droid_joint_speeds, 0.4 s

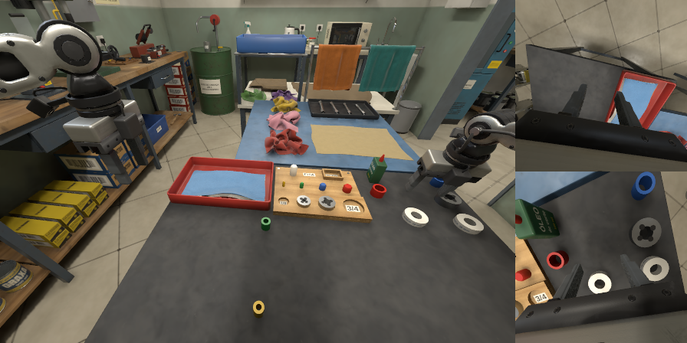R joints 108 65 -123 80 -84 64 27, 508 -458 65, 20 -5 -98, -24 -97 0, 68. L joints 103 55 -90 102 100 -99 -48, 437 253 192, 0 -1 -100, 99 -10 0, 50. Torso joints 373. Base. Head 0 39. Camera 126 0 437, 78 0 -63, 0 -100 0

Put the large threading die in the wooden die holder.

[-0.26, -0.05, 0.13, -0.75, 0.30, -0.02, -0.74, 0.38, 0.00, 0.00, 0.00, 0.00, 0.00, 0.00, 0.00, 0.54, 0.000, 0.000, 0.000, 0.000, 0.00, 0.00]
